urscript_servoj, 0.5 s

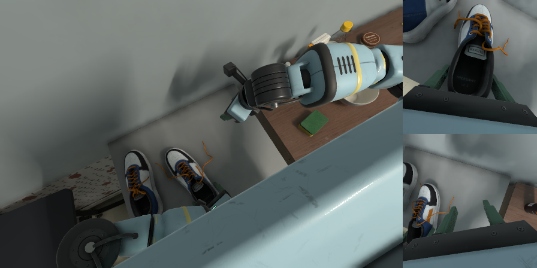R joints 121 56 -91 120 -101 74 45, 509 -221 209, 40 14 -90, 34 -94 0, 59. L joints 118 -3 -121 126 -132 92 143, 360 0 53, 63 4 -77, 8 -100 2, 90. Torso joints 438. Base. Camera 307 -37 744, 33 -11 -94, -59 -80 -11
servoj([2.1086, 0.9839, -1.5883, 2.0894, -1.7698, 1.2994, 0.7910]) # right
rq_move(117) # right
servoj([2.0553, -0.0479, -2.1148, 2.2072, -2.3113, 1.6094, 2.4985]) # left
rq_move(46) # left
set_torso([0.438])
set_base([0.000, 0.000, 0.0000])

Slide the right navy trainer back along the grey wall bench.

rq_move(71) # left
set_base([0.000, 0.000, -0.0002])
